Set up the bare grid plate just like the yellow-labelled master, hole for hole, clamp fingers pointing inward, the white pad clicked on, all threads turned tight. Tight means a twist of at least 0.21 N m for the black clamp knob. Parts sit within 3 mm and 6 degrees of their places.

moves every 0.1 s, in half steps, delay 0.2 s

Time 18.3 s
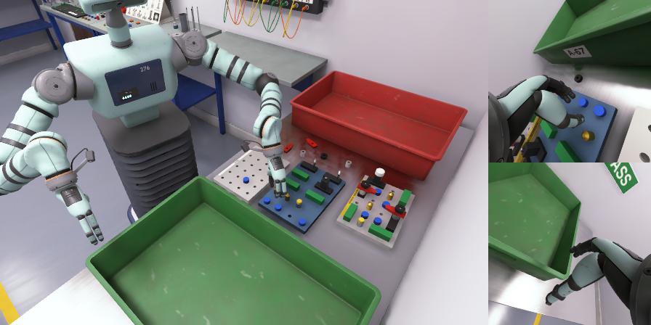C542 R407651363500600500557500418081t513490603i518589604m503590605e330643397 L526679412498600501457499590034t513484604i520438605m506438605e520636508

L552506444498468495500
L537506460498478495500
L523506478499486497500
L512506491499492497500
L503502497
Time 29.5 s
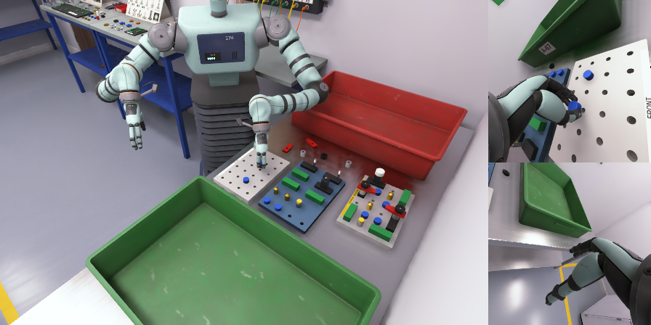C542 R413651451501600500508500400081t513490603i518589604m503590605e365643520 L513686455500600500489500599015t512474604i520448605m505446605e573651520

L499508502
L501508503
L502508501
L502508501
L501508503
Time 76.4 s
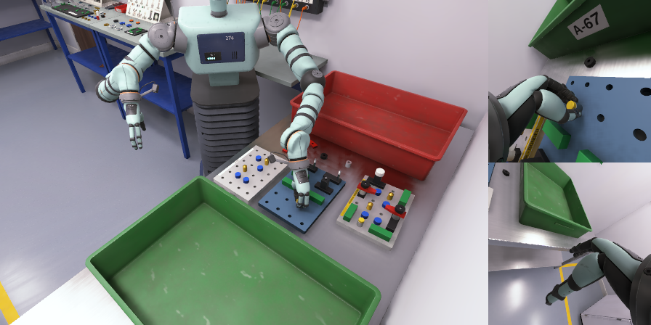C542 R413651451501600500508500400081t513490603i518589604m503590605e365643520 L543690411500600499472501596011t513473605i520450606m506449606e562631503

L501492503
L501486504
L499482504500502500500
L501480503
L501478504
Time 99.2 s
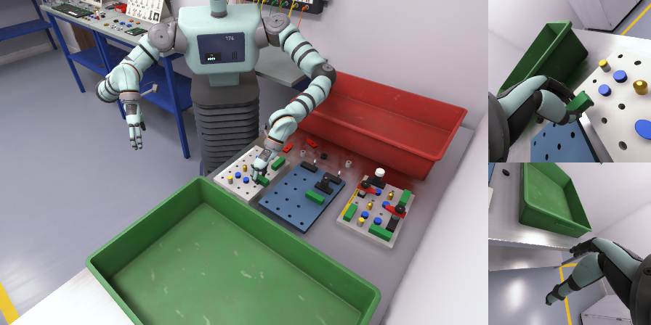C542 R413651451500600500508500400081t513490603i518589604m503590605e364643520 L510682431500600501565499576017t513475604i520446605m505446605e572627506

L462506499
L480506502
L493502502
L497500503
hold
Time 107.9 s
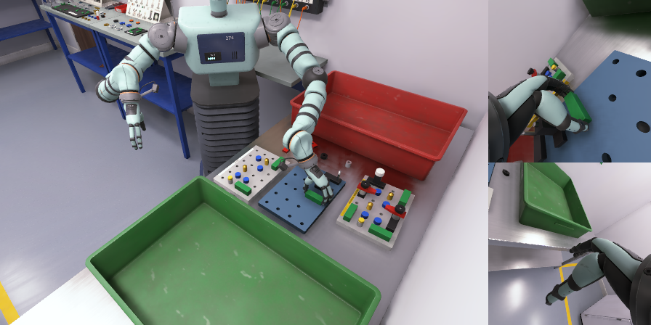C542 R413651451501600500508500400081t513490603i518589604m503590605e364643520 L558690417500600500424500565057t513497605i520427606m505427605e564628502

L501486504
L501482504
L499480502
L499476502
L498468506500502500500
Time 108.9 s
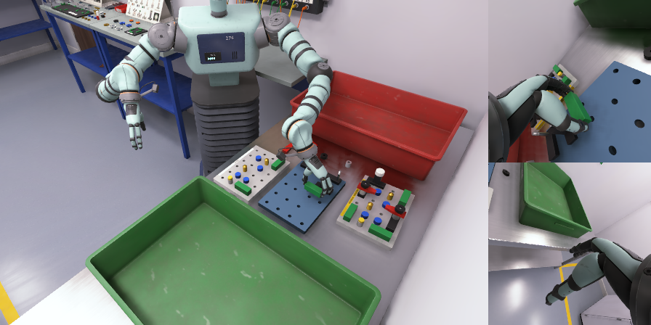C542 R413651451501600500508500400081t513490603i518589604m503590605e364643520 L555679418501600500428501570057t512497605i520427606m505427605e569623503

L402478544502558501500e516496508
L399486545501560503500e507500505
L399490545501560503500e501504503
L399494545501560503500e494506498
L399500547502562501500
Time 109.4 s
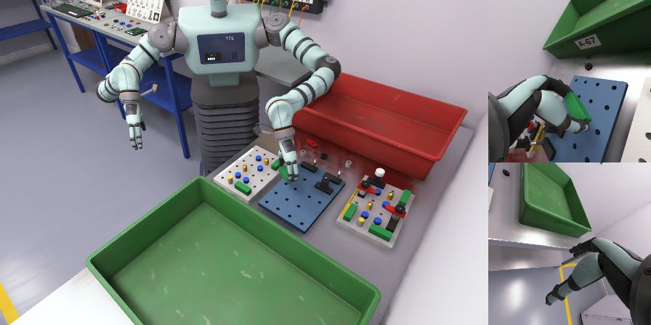C542 R413651451501600500508500400081t513490603i518589604m503590605e364643520 L531672429501600500470500595057t514497605i520427606m505427605e575620506

L399500545500562500500
L399504545499560502500t500483500
L399512545501560503500
L404520542501558503500
L412526539501552503500
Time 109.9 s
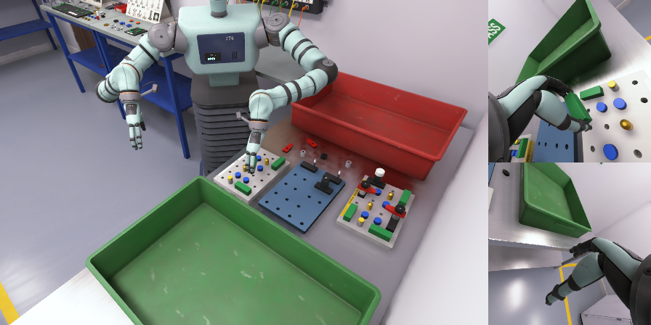C542 R413651451501600500508500400081t513490603i518589604m503590605e364643520 L503672440501600499526500597057t514497605i520427606m505427605e572623504

L432534531501540503500
L454540522499528502500
L476532515499516502500
L491520507500506500500t499484499
L499510504500502500500
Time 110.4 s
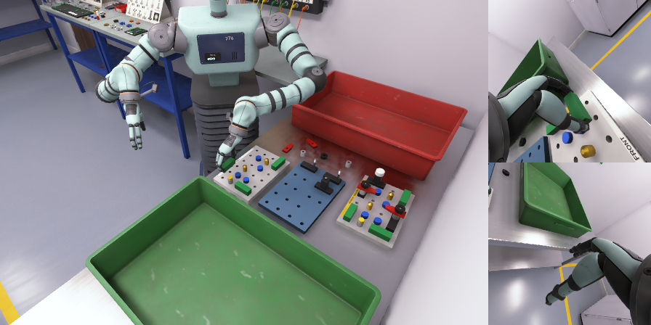C542 R413651451501600500508500400081t513490603i518589604m503590605e364643520 L483681449500600500563500577057t513497605i520427606m505427605e563629502

L501502503
L501498503
hold
hold
L502498501
L503500497500498500500
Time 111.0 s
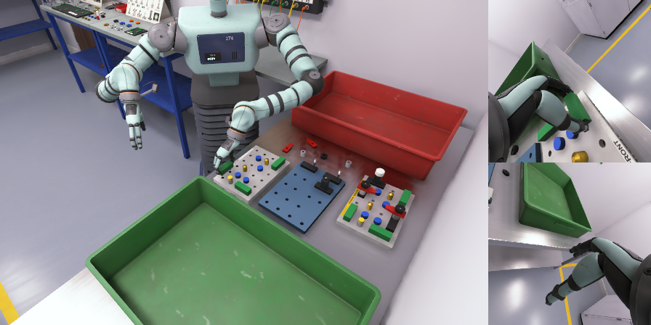C542 R413651451501600500508500400081t513490603i518589604m503590605e364643520 L481685450500600500566500575057t512497605i520427606m505427605e562631502

L501500496
L500500500
L501504503
L503506503
L502506501
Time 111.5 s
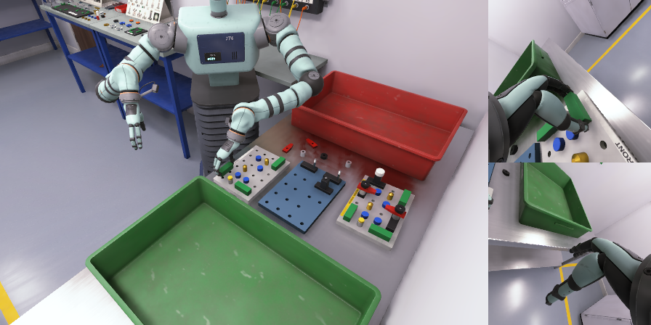C542 R413651451501600500508500400081t513490603i518589604m503590605e364643520 L481686449500600500565500576057t512497605i520427606m505427605e561632502

L501508503
L501508503t501483500
L501508503
L501508503
L501506503
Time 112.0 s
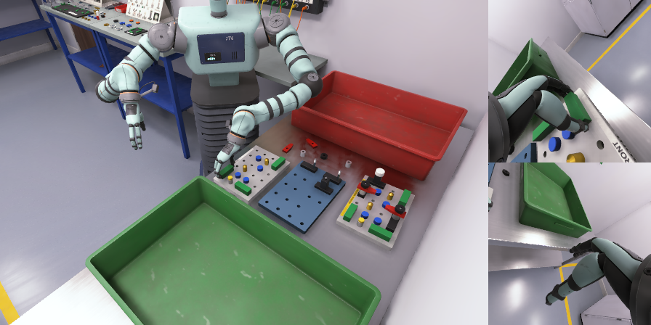C542 R413651451501600500508500400081t513490603i518589604m503590605e364643520 L481689449500600500565500576057t512497605i520427606m505427605e561633503

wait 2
L502496501
hold
L501498503
hold
L501496503
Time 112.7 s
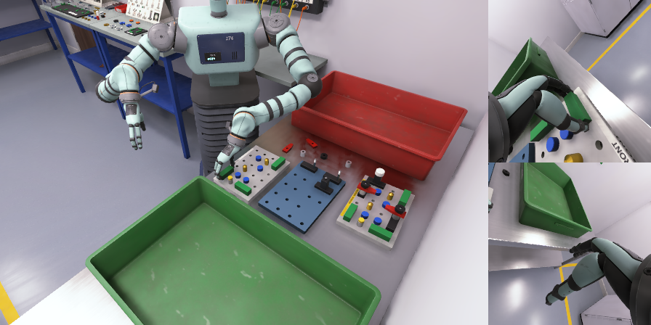C542 R413651451501600500508500400081t513490603i518589604m503590605e365643520 L481690449500600500565500576057t512497605i520427606m505427605e560634503

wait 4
Lt501491500i500504500m500505500
Lt500499500i500501500m500501500
Lt500501500i500499500m500499500
Lt500501500i500498500m500498500
Lt500501500i500498500m500498500
hold
Lt500503500i500497500m500497500
L501494503
L501490503i500496500m500495500
L501484503i500496500m500496500
L501480503
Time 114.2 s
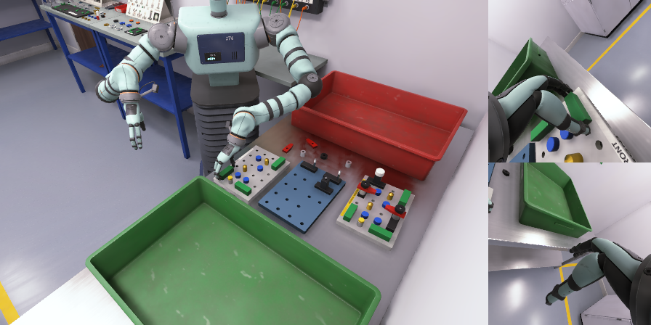C542 R413651451501600500508500400081t513490603i518589604m503590605e364643520 L481689449500600500565500576067t512502605i520423606m505423605e560634503

L501480503
L501486503
L501492503
hold
hold
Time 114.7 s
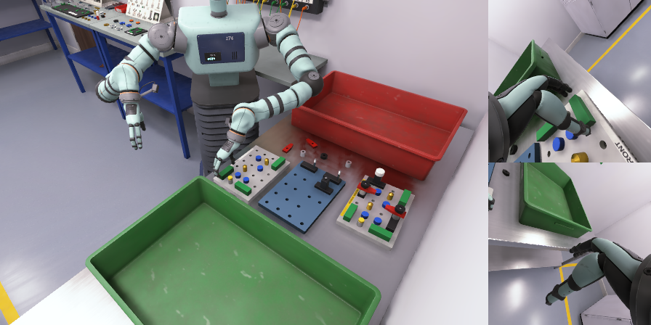C542 R413651451501600500508500400081t513490603i518589604m503590605e364643520 L481686449500600500565500576071t512502605i520419606m505419605e561632502

L506484502t500499500i500501500m500502500
L513468500t500493500i500506500m500507500
L532456494t500489500i500511500m500512500
L557450488t500490500i500510500m500512500
L589454483t500490500i500510500m500512500
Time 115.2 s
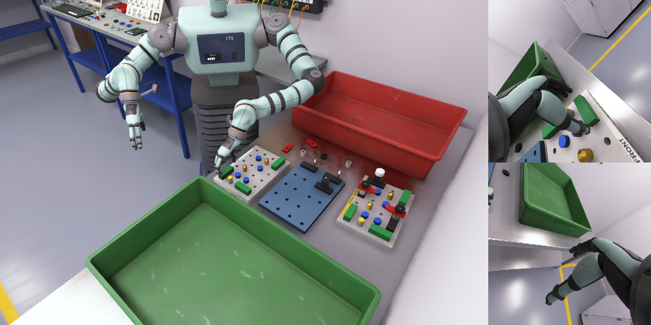C542 R413651451501600500508500400081t513490603i518589604m503590605e364643520 L483681449500600500565500576063t512499605i520423606m505423605e562630502

L612464476t500491500i500509500m500505500
L622474473t500497500i500504500m500505500
L626484473t500497500i500504500
L627492471t500501500m500501500
L627496471t500495499i500504499m500502499
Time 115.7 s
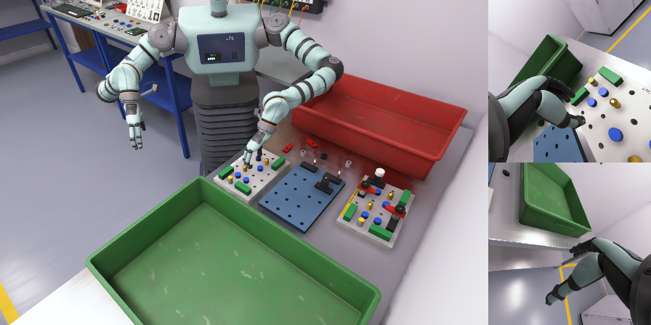C542 R413651451501600500508500400081t513490603i518589604m503590605e364643520 L511672442500600500565500576038t512487605i520436606m505436606e578622508

L626498473t500498500i500501500m500500499
L626498473t500498500
L622500473i500499500m500499500
L615502475
L597504479
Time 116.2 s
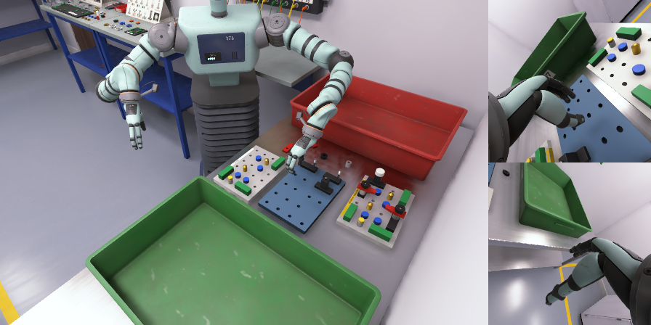C542 R413651451501600500508500400081t513490603i518589604m503590605e364643520 L546672433500600500565500576034t512484605i520438606m505437605e589620517

L576506484
L548506491
L525506496
L511504498
L504500499
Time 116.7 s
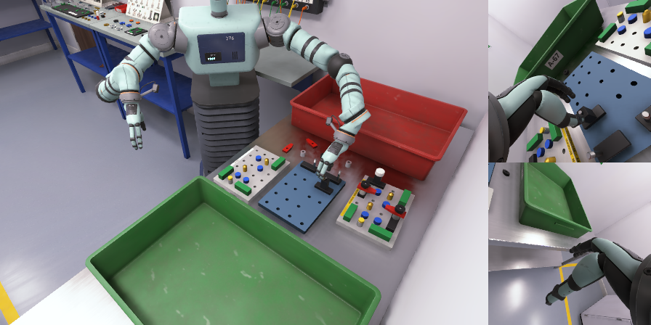C542 R414651451500600500508500400081t513490603i518589604m503590605e364643520 L566674429499600500565500576034t513484605i520438605m505437605e589622517

hold
hold
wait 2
L499508504
L498520506
L497530508
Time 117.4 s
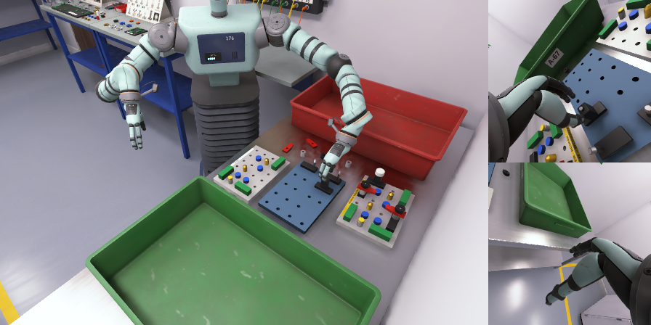C542 R413651451500600500508500400081t513490603i518589604m503590605e364643520 L568675428500600500565500576034t513484605i520438605m505437605e588623517

L497536508
L499532504
L499524502t500496500i500503500m500502501
L499514504t500497499i500501500m500501500
L499504504t501490498i499505499m500504499
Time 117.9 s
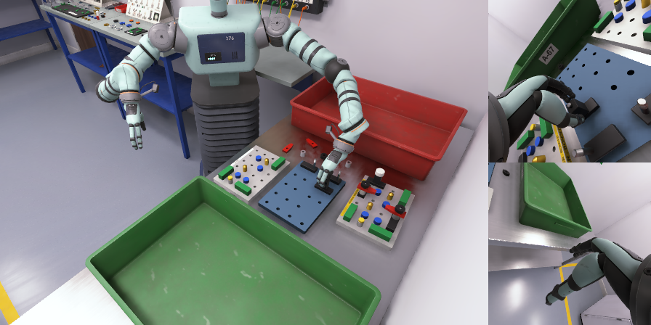C542 R414651451500600500508500400081t513490603i518589604m503590605e364643520 L567683429500600500565500576034t513484605i520438605m505437605e586627517

L499498502t500498500i500502500m500503500
Lt500494499i500503499m500503499
Lt500502501i500500501m500500501
Lt500497500i500501500m500501500
Lt501491498i500504499m500504499
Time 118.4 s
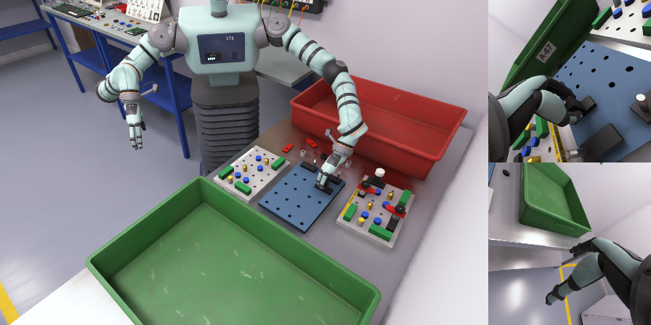C542 R413650451500600500508500400081t513490603i518589604m503590605e364643520 L567686429500600500565500576023t513477604i520442605m505441605e586629517

Lt502482495i499509498m500509497
Lt502481494i499510498m500510497
Li499510498
Lt501483494i499511497m499509497
Lt501482493m499509497
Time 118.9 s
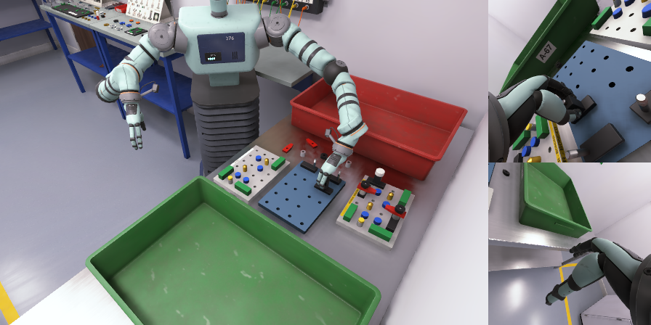C542 R414651451500600500508500400081t513490603i518589604m503590605e364643520 L567686429500600500565500576017t513474604i520444605m506444604e586629517

hold
hold
L499494504
L499490504
L501486503
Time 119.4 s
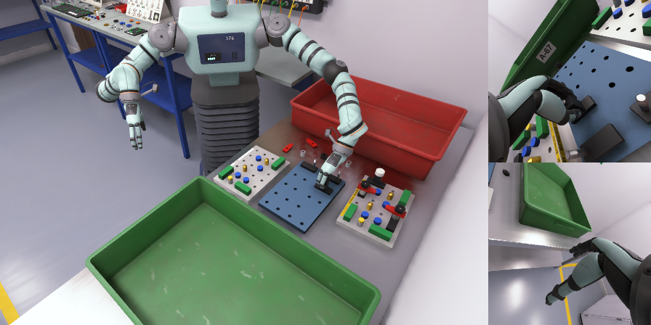C542 R413651451500600500508500400081t513490603i518589604m503590605e364643520 L567686429500600500565500576017t513474604i520445605m505444605e586629517

L501482503
L499480502
L499476504
L495468507e507480498
L490462511
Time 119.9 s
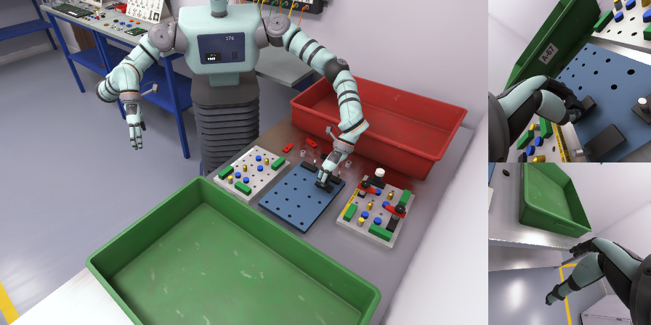C542 R414651451500600500508500400081t513490603i518589604m503590605e364643520 L567683429500600500565500576017t513474604i520445605m505444605e587627517

L470458530
L450460552
L430470573
L414478586
L408486592
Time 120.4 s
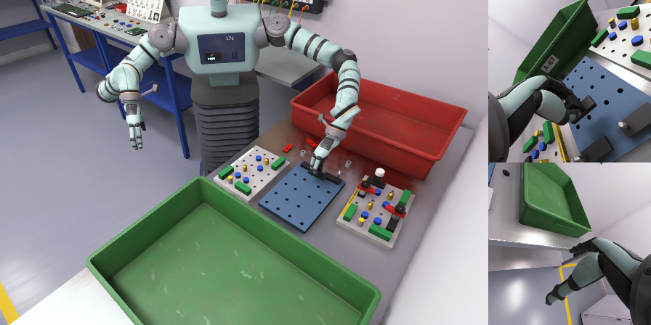C542 R414651451500600500508500400081t513490603i518589604m503590605e364643520 L559673437501600500565500576017t513474604i520445605m505444605e593621522

L405492594
L405498594
L406502592501502503500
L410508591
L417514585
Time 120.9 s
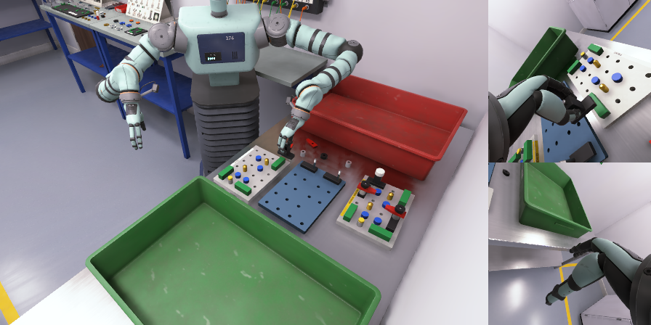C542 R413651451500600500508500400081t513490603i518589604m503590605e365643520 L534672461501600499565500576017t513474604i520445605m505444605e600616531

L432522567
L448528550t503482494
L470526532
L488520515
L498510506
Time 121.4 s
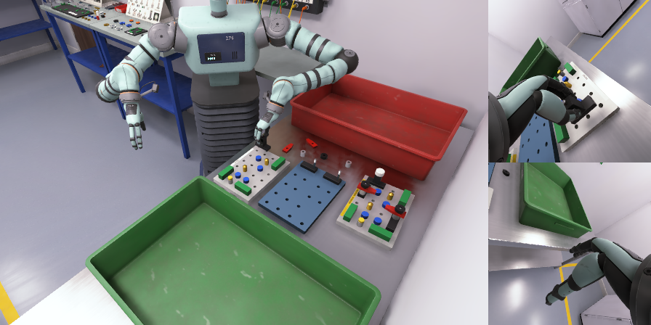C542 R413651451500600500508500400081t513490603i518589604m503590605e365643520 L516678480500600500565500576017t513474604i520445605m505444605e598624529

L499502504
hold
L499498502
hold
hold
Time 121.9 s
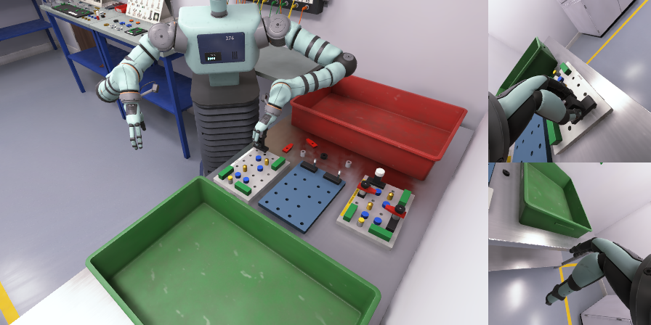C542 R413651451500600500508500400081t513490603i518589604m503590605e365643520 L515681481500600500565500576017t514474604i520445605m505444605e597627529

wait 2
L500502500500502500500
L500506500
L501506503
L501506503
L499508502
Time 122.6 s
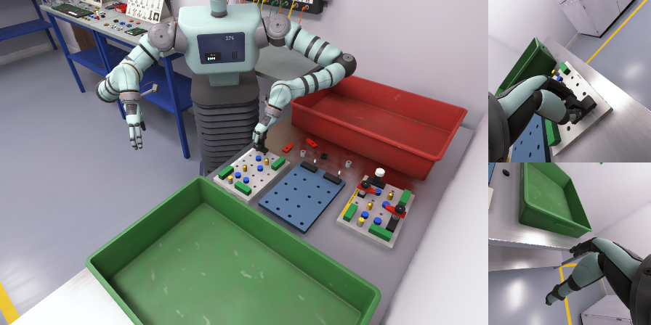C542 R413651451500600500508500400081t513490603i518589604m503590605e365643520 L515682480500600500566500575017t514474604i520445605m505444605e597628529

L499508502
L501508503
L501508503
L499506502
L499502502
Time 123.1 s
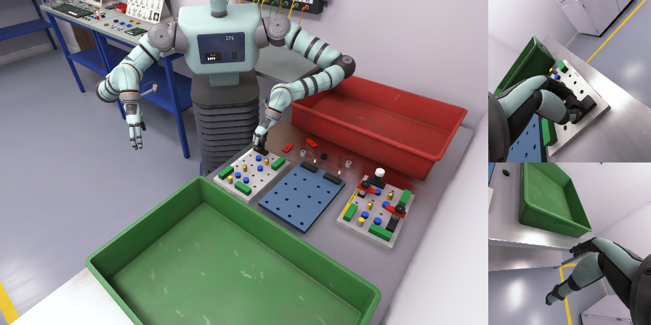C542 R413651451500600500508500400081t513490603i518589604m503590605e365643520 L515685480500600500566500575017t514474604i520445605m505444605e596629530

hold
hold
L499496502
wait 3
L499498502t501487496i499507498m500506498
Lt500496499i500502500m500502500
Lt500501500i500499500m500499500
Lt500501500i500499500m500499500
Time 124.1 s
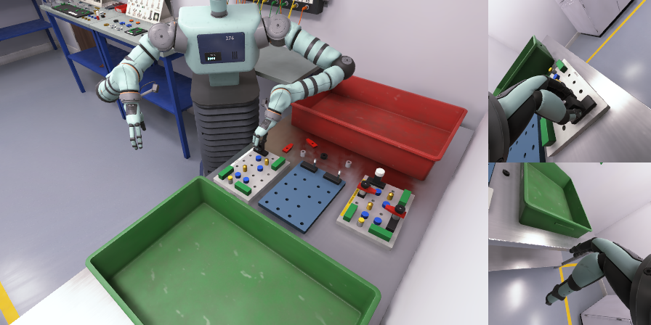C542 R413650451500600500508500400081t513490603i518589604m503590605e365643520 L515686480500600500566500575017t514474604i520445605m505445605e596630530

Lt500502500i500498500m500498500
Li500498500m500498500
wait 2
L501496503t500504500i500498500m500498500
L501494503t500505500i500498500m500498500
L499488502
L499476502i500499500m500499500
L501464503
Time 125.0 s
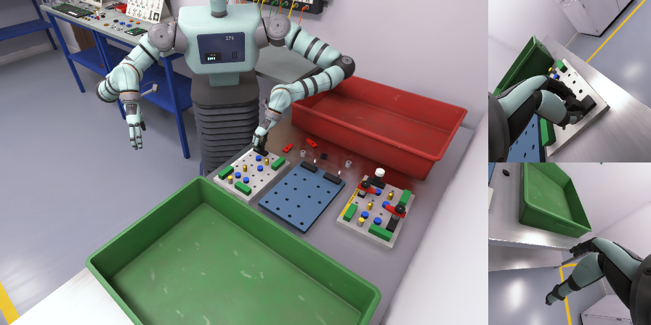C542 R413651451501600500508500400081t513490603i518589604m503590605e365643520 L515686480500600500566500575027t513480604i520440605m505440605e596630530

L504456501
L510452495t500503500i500497500m500497500
L529460485
L550470473
L573480462
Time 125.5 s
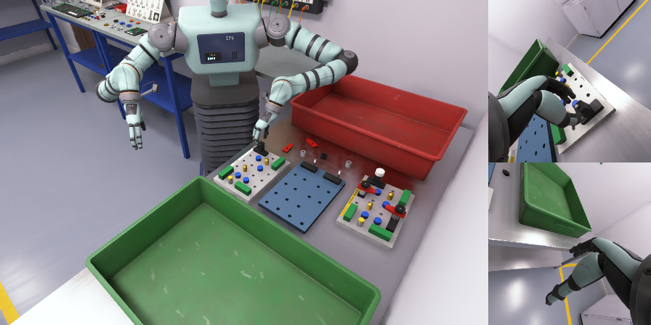C542 R413651451500600500508500400081t513490603i518589604m503590605e365643520 L516677480500600500566500575031t513482604i520439605m505439605e598624529

L589486453
L595492447
L597496447
L592500450
L582502455
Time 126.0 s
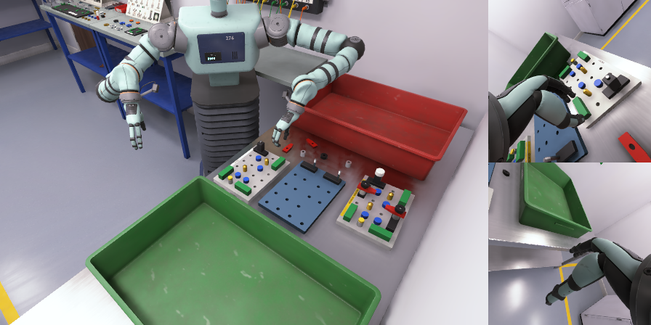C542 R413650451501600500508500400081t513490603i518589604m503590605e365643520 L536672468499600500566500575035t513484604i520437605m505437605e603614536

L566504464499498497500
L550506473
L531508485
L517506493
L507502498
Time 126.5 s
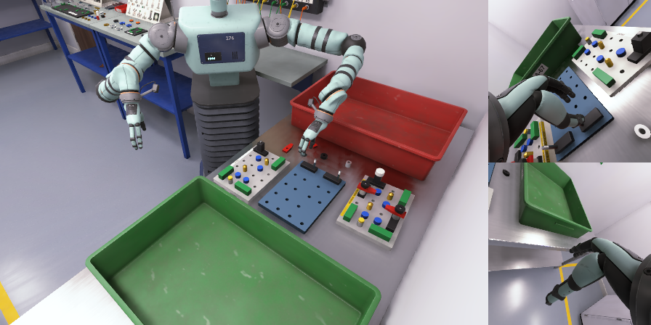C542 R414651451500600500508500400081t513490603i518589604m503590605e365643520 L557673457500600500566500576035t513484604i520437605m505437605e604613537

L502500501
hold
hold
L499500502
L499514504
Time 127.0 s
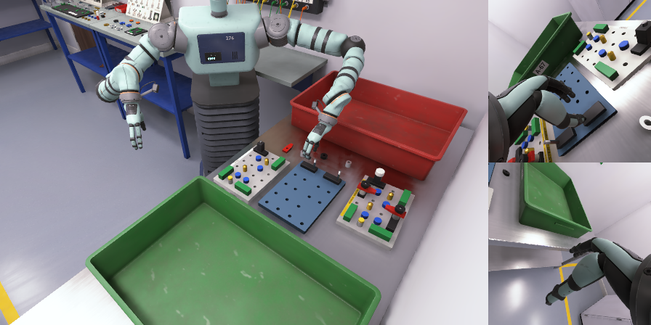C542 R414650451500600500508500400081t513490603i518589604m503590605e365643520 L559675455500600500565500576035t513484604i520437605m505437605e604614537

L499530504
L499546504
L499558504
L499550504
L501536504t500497500i500503500m500502500
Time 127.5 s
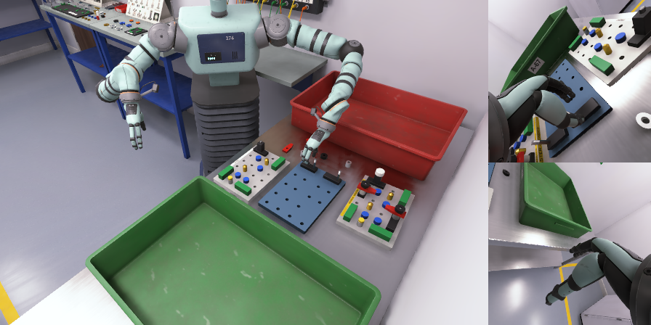C542 R413651451500600500508500400081t513490603i518589604m503590605e365643520 L559683456500600500565500576035t513484604i520437605m505437605e603618537

L499520502i500501500m500501500
L499506502t500491499i499504500m500504500
L499500502t499500500i499500500m500501500
Lt500493499i499504499m500503499
Lt500502500i500501500m500501500
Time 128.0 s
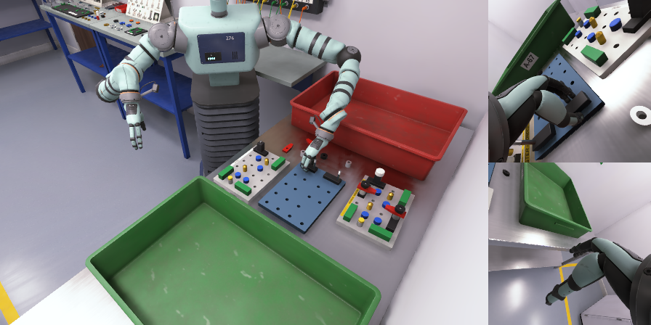C542 R414650451500600500508500400081t513490603i518589604m503590605e365643520 L559691456500600500565500576028t513479604i520439605m505439605e602623536

Lt500496500i500503500m500502500
Lt500501501i501500501m500500501
Lt500498500i501504500m500504500
Lt500497500i500505500m500504500
L499496502t500496500i500506500m500505500
Lt500499500i500501500m500501500
Lt501491498i499504499m500503499
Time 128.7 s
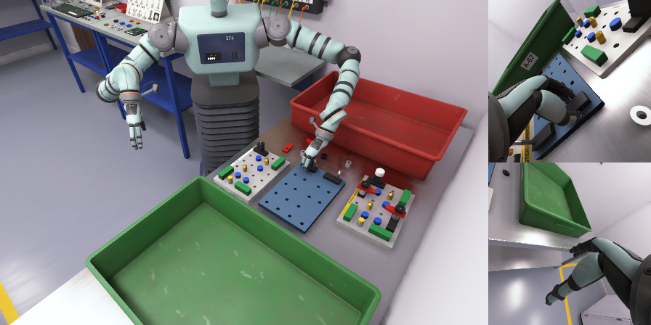C542 R413651451500600500508500400081t513490603i518589604m503590605e365643520 L559691456500600500565500576021t513478604i520444606m505443605e602623536

Lt501483495i499507497m500506497
Lt502480493i498510497m499508496
hold
Lt502481494i499511497m499510497
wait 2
L499492502
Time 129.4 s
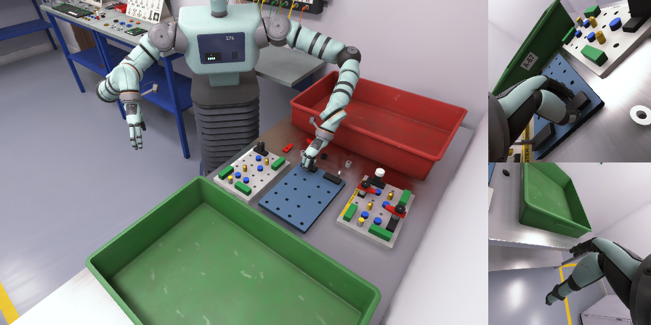C542 R414651451500600500508500400081t513490603i518589604m503590605e365643520 L559691456500600500565500576019t513476604i520444605m505444605e602623536

L499490502
L499486502500502500500
L499482502
L499480502
L499476504
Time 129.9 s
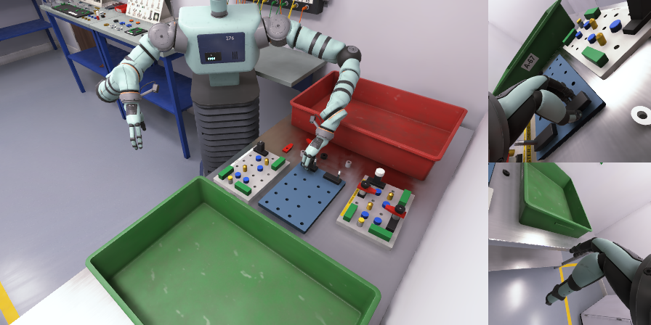C542 R414651451500600500508500400081t513490603i518589604m503590605e365643520 L559690456500600500566500575019t513476604i521445605m505445605e602623536

L497470503
L490464499500506500500
L472462494500518500500
L453464494500532500500
L437470492500544500500
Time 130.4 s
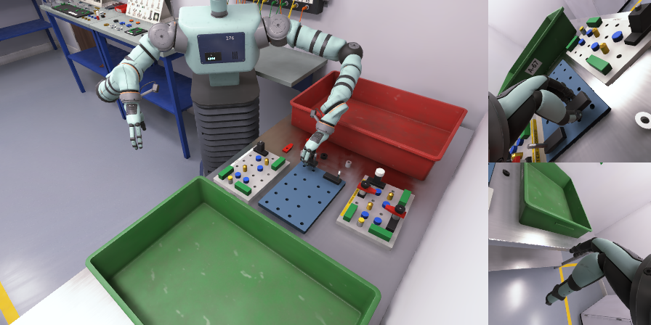C542 R414650451500600500508500400081t513490603i518589604m503590605e365643520 L557683455500600500569500573019t513476604i521445605m505445605e603620536

L425476495500552500500
L420482499500556500500
L420488504500558500500
L422492511500558500500
L424494517500556500500
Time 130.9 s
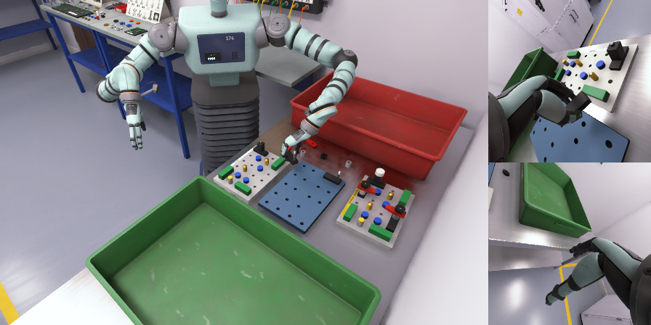C542 R414651451500600500508500400081t513490603i518589604m503590605e365643520 L539677454500600500594500534019t513476604i521445605m505445605e595623525

L426496524500558500500e451508453
L428496530500558500500e450506457
L430500535500558500500e448510460
L433504540502556501500e447510464
L437510546502554501500
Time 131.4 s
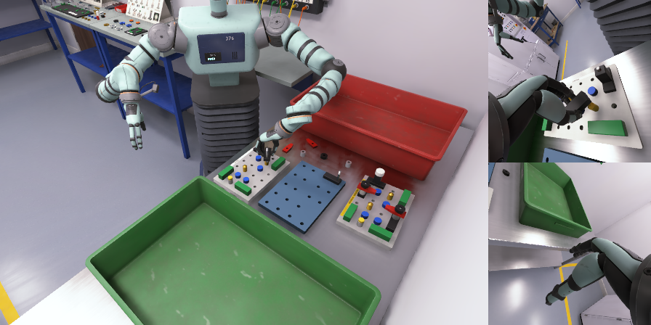C542 R413650451500600500508500400081t513490603i518589604m503590605e364643520 L518677460500600500598499480019t513476604i521445605m505445605e583626513

L443512546499550502500
L454520541500540500500
L467524533500530500500
L482522521500518500500
L492516510500508500500
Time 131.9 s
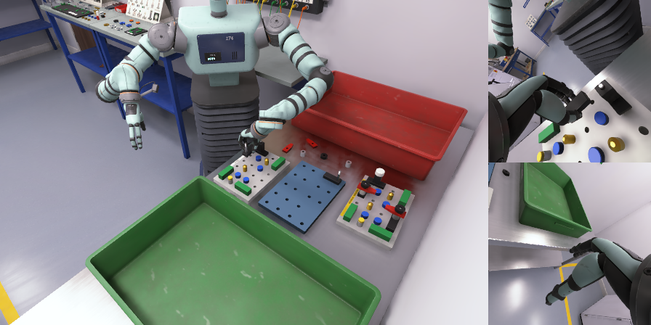C542 R413651451500600500508500400081t513490603i518589604m503590605e364643520 L503682471500600500579500439019t513476604i521445605m505445605e570630506

L499508504
hold
L501498503
L501496503
hold
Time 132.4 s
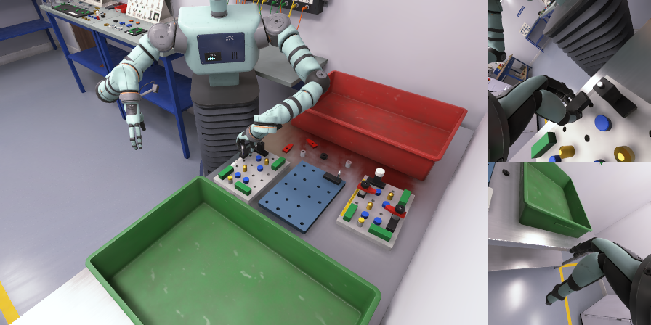C542 R413651451501600500508500400081t513490603i518589604m503590605e364643520 L501686472500600500575500434019t513476604i521445605m505445605e567632505

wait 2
L501498503
L504500501500498500500
L504504501
L502506501
L501506503
L501508503
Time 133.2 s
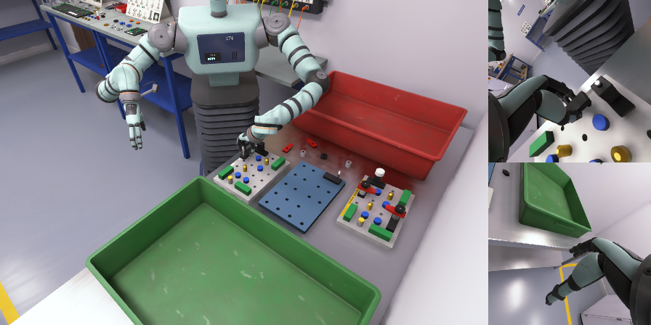C542 R413651451501600500508500400081t513490603i518589604m503590605e364643520 L501687472500600500576500435019t513476604i521445605m505445605e567633506

L501508503t501480493i498510497m500509496
L501508503
L501506503
L501504503
hold
